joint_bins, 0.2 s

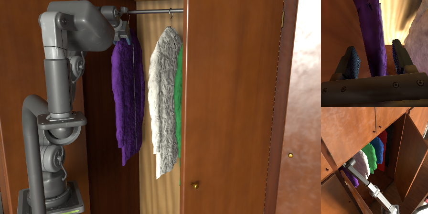R joints -54 30 27 1 70 -1, 382 445 1398, 46 65 -60, 82 -57 0, 60. Camera -9 -923 1417, 38 89 -24, 92 -39 0

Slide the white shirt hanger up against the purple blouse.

128 128 127 128 128 128 180
